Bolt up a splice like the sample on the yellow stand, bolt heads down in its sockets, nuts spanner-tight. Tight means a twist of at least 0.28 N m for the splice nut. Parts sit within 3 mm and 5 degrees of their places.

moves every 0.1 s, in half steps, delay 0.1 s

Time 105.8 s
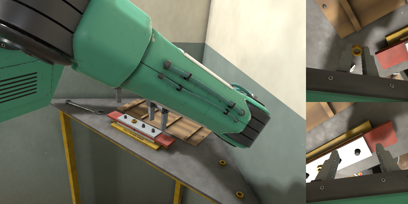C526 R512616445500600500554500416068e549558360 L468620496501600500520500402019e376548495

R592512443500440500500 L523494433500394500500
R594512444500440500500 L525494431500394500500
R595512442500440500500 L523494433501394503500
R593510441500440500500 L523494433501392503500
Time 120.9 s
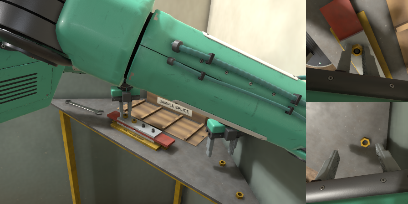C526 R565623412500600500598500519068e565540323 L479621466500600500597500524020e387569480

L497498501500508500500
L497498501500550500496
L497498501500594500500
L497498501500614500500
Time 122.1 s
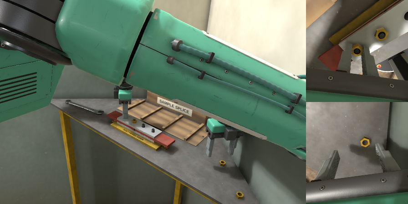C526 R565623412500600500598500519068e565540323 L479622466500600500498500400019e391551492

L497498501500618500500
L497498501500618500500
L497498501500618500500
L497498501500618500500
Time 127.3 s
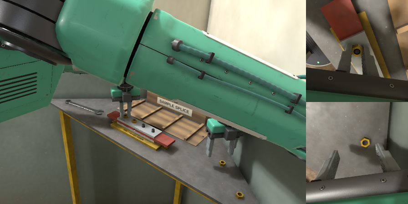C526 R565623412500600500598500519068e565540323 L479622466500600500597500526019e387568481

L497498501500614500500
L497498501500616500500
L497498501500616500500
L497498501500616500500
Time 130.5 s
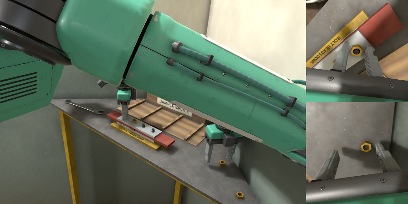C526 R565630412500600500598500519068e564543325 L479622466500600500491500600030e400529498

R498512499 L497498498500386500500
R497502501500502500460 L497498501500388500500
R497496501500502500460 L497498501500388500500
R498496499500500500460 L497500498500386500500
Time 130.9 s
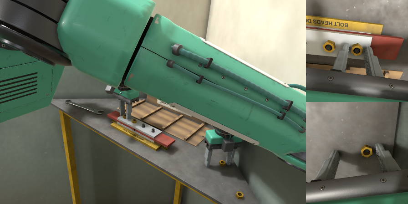C526 R565634412500600500598500518066e563545326 L479622466500600500420500560030e397534498

R498496499500500500471 L497500498501386498500
L498498499501388498500
R497498501500500500496 L498498499500388500500
R498498499 L498498499500388500500
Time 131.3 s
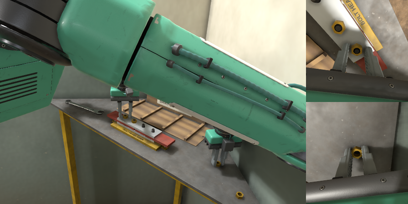C526 R565634412500600500598500518018e563545326 L479622466500600500402500480030e394540496

L497500501500388500500
L497500498500388500500
L497498498502388501500
L498498499502388501500
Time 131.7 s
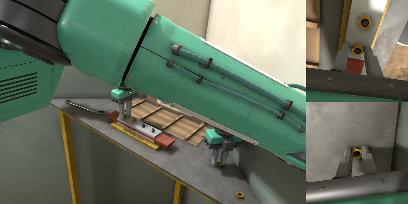C526 R565634412500600500598500518018e563545326 L479622466500600500449500414030e392547494

L498498499501388498500
L498498499501388498500
L498498499500386500500
L498500499500394500486
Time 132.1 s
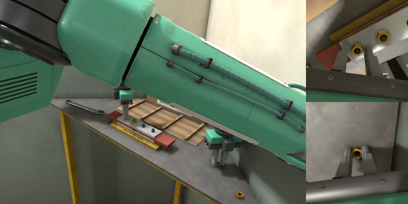C526 R565634412500600500598500518018e563545325 L479622466500600500530500405030e390553491

L498500499502434501500
L498498499500476500500
hold
hold
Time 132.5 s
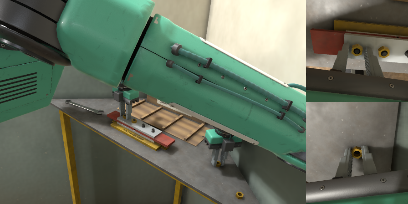C526 R565634412500600500598500518018e563545326 L479622466500600500573500431030e389558488

hold
hold
hold
L496498500500508500496
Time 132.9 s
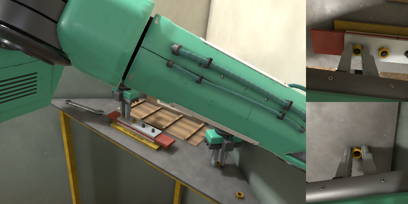C526 R565634412500600500598500518018e563545326 L479622466500600500573500431019e389558488

L497498501500548500500
L497498501500592500500
L497498501500612500500
L496498500501616498500
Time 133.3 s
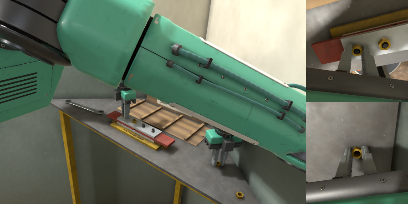C526 R565634412500600500598500518018e563545326 L479622466500600500535500406019e390555490

L496498500501614498500
L497498501500614500500
L497498501500614500500
L497498501500616500500
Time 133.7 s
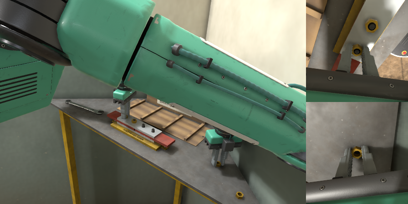C526 R565634412500600500598500518018e563545326 L479622466500600500453500412019e392548493

L497498501500616500500
L497498501500616500500
L497498501500616500500
L497498501500616500500
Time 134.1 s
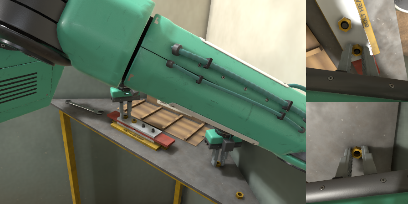C526 R565634412500600500598500518018e563545326 L479622466500600500402500479019e394542496

L497498501500616500500
L497498501500616500500
L497498501500614500500
L497498501500614500500e518468506
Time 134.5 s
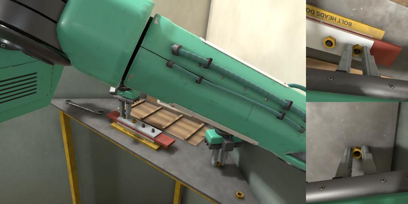C526 R565634412500600500598500518018e563545326 L479622466500600499420500561019e397536497

L497498501501616498500
L497498501501608498500
L499498502502568501500
hold
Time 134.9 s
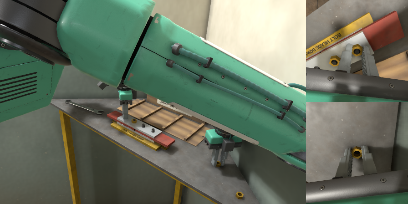C526 R565634412500600500598500518018e563545326 L479622466501600500481501598019e399530498

hold
hold
L497498501501510498500
L497498501501520498500
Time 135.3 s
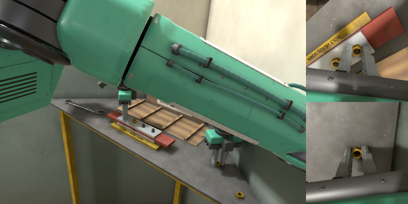C526 R565634412500600500598500518018e563545326 L479622466500600500493500600019e400529498

L497498501500514500500
hold
hold
R495476501501498498500 L497498501500502500514
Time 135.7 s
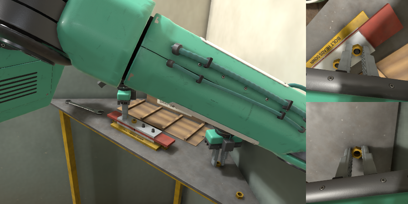C526 R565634412500600500598500518018e563545326 L479622466500600500501500600019e400529498

R489454503501492498500 L497494501500500500500
R474440513500476500500 L496476500500496500500
R454442524499458502500 L488456505500488500508
R432458537500438500500 L467446520500458500500
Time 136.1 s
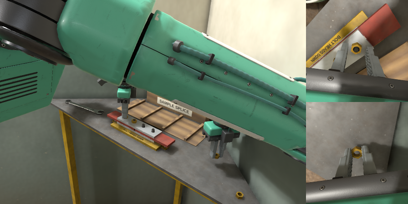C526 R562625414500600500595500530018e565542325 L479619466500600500499500600040e400528499

R419478543500424500500 L444450536500426500500
R412488548500418500500e495500567 L428472548500404500500
R412492548500416500500 L421496551500394500500
R413494549500416500500 L418508552500390500500
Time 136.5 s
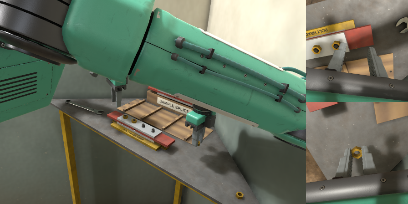C526 R545620424500600500564500577018e565541335 L467611475500600500445500584041e386524502

R413494546500416500500 L420510553500388500500
R414494544500418500500 L421510551500390500500
R414494547502418501500 L421508551500390500500e419500492
R414494547502416501500 L420508553500390500500
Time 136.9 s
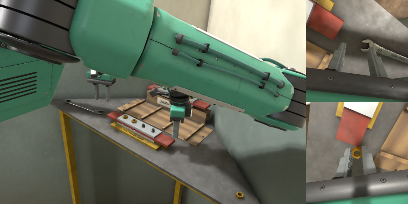C526 R526619435500600500507500600018e562541350 L450614486500600500401500516041e366526502

R414492547500416500500 L420508553502390501500
R414494544500418500500 L421510551502390501500
R416494544500420500500 L424508550500392500500
R429494537500430500500 L435506543500408500500
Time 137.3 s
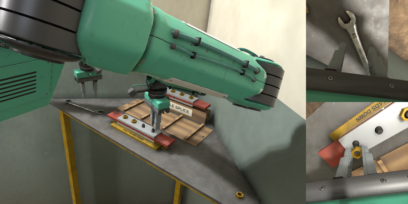C526 R508619445500600500447500585018e556541366 L433616498500600500421500439041e349526499

R445496526499446502500 L451504532500430500500
R471496513501470503500 L475500515502460501500
R492498502502490501500 L492498502
hold
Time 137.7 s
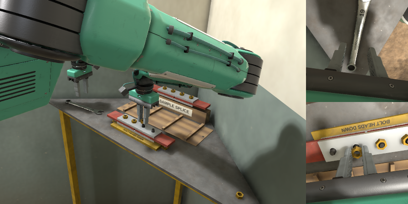C526 R498618451500600500423500563018e550540377 L425617505500600500454500411041e339525496

L502498497500500500500
Le507496504
L499498497
hold
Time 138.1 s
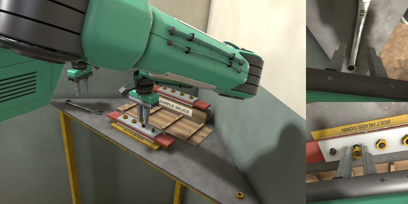C526 R498618451500600500423500563018e550540377 L425617505500600500454500411041e339525496

hold
hold
R503498495 L502496497
R504498493 L505496496
hold
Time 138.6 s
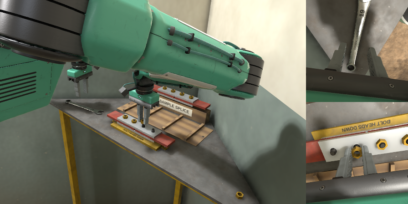C526 R499618451500600500423500563018e551540377 L425617504500600500454500411041e339525496

hold
hold
R501502498
R500506500
R500510500
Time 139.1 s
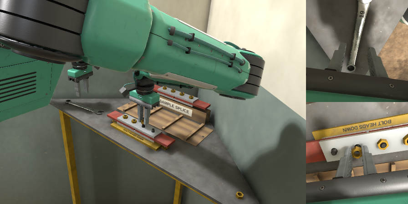C526 R499618450500600500423500563018e551540377 L425617504500600500454500411041e339525496

R501512498
R499510497
R499506497
hold
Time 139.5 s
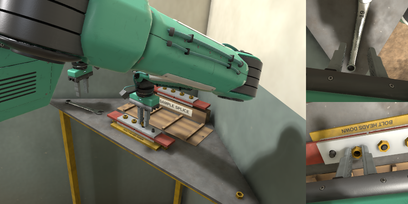C526 R499621451500600500423500563018e550541377 L425617504500600500454500411041e339525496

R502500497500502500500
hold
hold
R501500498500546500500
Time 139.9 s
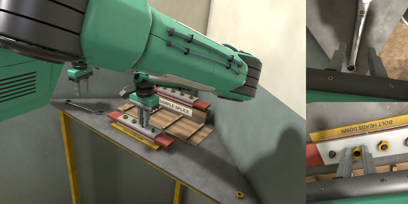C526 R499621451500600500423500564018e550541377 L425617504500600500454500411041e339525496

R501500498500594500500
R502500497501614498500
R502500497501616498500
R502500497500616500500
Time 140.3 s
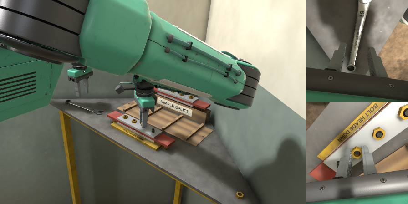C526 R499621451500600500478500598018e549545375 L425617504500600500454500411041e339525496

R502500497500616500500
R502500497498614499500
R502500497498616499500
R502500497499616497500
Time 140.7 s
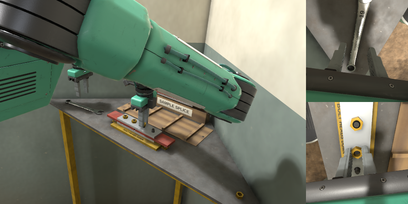C526 R499621451500600500559500580018e547552372 L425617504500600500454500411041e339525496

R500500496501614498500
R500500496500614500500
R500500496500614500500
R500500496498614499500e472542488
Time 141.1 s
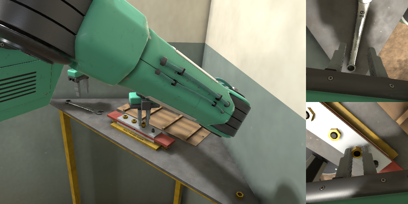C526 R499621451500600500600500508018e544559369 L425617504500600500454500411041e339525496

R500500496498616499500
R500500496500616500500
R500500496500616500500
R500500496498614499500
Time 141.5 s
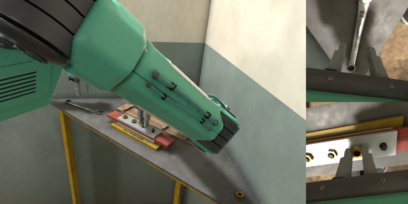C526 R499621451500600501571500430018e538568366 L425617504500600500454500411041e339525496

R500500496498614499500
R500500496500616500500e473528495
R500500496500616500500e484516500
R499500497498614499500e489506503
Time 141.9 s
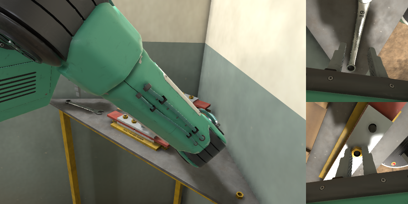C526 R499621451500600500493500400018e532575363 L425617504500600500454500411041e339525496

R499500497498606499500
R499500497500568500500
hold
hold
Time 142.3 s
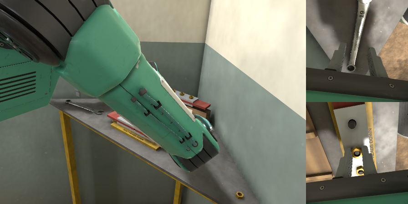C526 R499621451500600500436500423018e528578363 L425617504500600500454500411041e340525496

hold
R501500498500500500511
hold
R499498497
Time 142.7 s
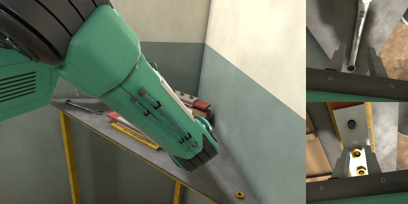C526 R499621451500600500436500423028e528578363 L425617504500600500454500411041e340525496

hold
R499498497500472500500
R501498498500426500500
R501498498502394501500
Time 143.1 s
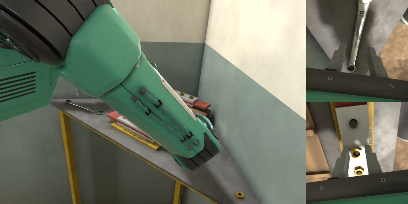C526 R499622451500600500442500418029e529578363 L425617504500600500454500411041e340525496

R502498497502386501500
R499498497499384502500
R499498497499382502500
R499498497502382501500
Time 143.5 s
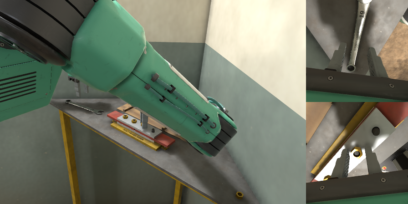C526 R499622451500600500531499405029e537569366 L425617504500600500454500411041e340525496

R499496497502384501500
R500496496500384500500
R501498498500384500500
R501500498499382502500
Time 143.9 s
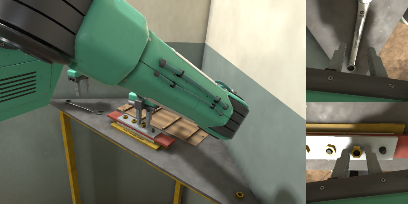C526 R499621451501600500593499463029e543560369 L425617504500600500454500411041e339525496

R499498497499382502500
R499498497502384501500
R499498497502384501500
R500498496499382502500
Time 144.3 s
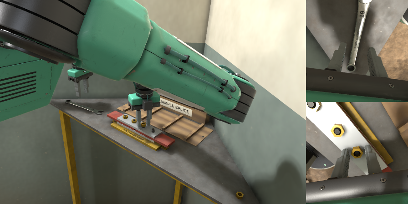C526 R499622451500600500593500537029e547553372 L425617504500600500454500411041e339525496

R500498496499382502500
R501498498502382501500
R501498498502384501500
R499498497499384502500
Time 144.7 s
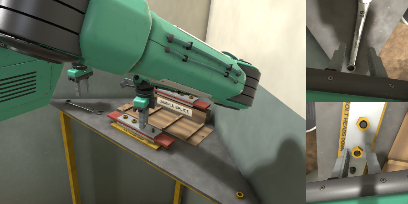C526 R499622451500600500521500598029e549545375 L425617504500600500454500411041e339525496

R499498497500382500500
R499498497500382500500
R499498497500382500500
R499498497499384502500
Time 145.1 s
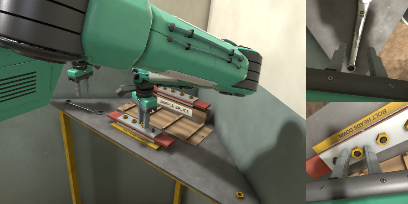C526 R499621451501600500447500585029e550539378 L425617504500600500454500411041e339525496

R501496498499384502500
R502498497500410500486
R502498497500456500500
R500500496500488500500
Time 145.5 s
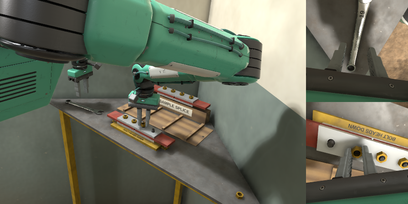C526 R499621451500600500402500518018e551533381 L425617504500600500454500411041e339525496

hold
R500500496500526500495
R500500496500572500500
R500500496500604500500
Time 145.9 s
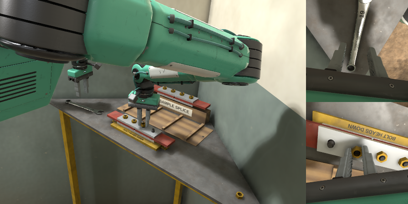C526 R499621451500600500405500530018e551534381 L425617504500600500454500411041e339525496

R500500496500614500500
R500500496500614500500
R500500496500614500500
R500500496500614500500
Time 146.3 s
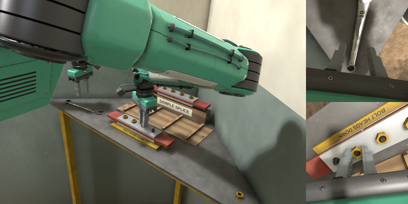C526 R499621451500600500449500586018e550539378 L425617504500600500454500411041e339525496

R500500496500614500500
R500500496498614499500
R500500496498614499500
R500500496500616500500
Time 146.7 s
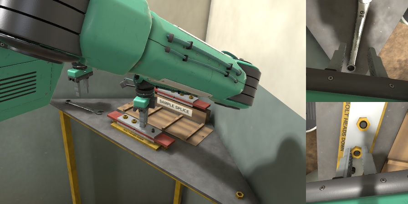C526 R499621451500600500541500591018e549545375 L425617504500600500454500411041e339525496

R500500496501614498500
R500500496498614499500
R500500496498614499500
R500500496498616499500
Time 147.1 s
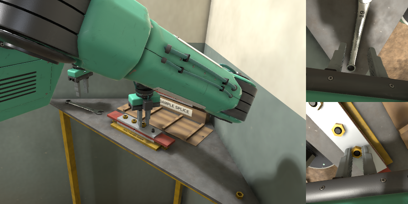C526 R499622451500600500596500530018e547552372 L425617504500600500454500411041e339525496

R500498496500616500500
R500498496500614500500
R502498497498614499500
R501498498498614499500e471542490
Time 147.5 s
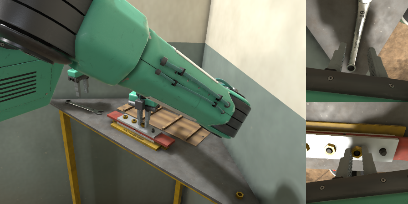C526 R499622451500600500585500447018e544559369 L425617504500600500454500411041e339525496

R500498496498614499500
R500498496501614498500
R502498497500614500500
R502498497498616499500
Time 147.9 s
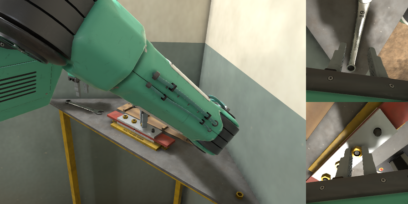C526 R499622451500600501516501401018e538568366 L425617504500600500454500411041e339525496

R501498498498614499500
R502498497500614500500
R502498497500614500500
R502498497498590499500
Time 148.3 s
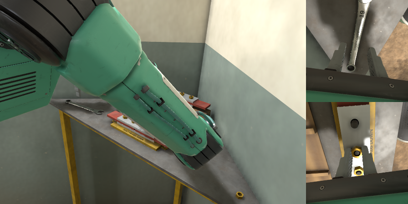C526 R499622451500600500436500423018e530577363 L425617504500600500454500411041e339525496

R502498497498544499500
R502498497500512500500
hold
hold
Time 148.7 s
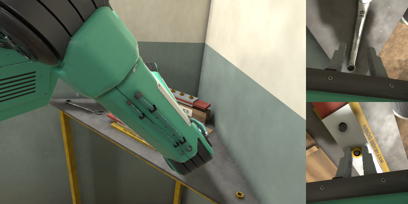C526 R499622451500600500416500446018e525581362 L425617504500600500454500411041e340525496

R500498496501498498511
hold
hold
hold
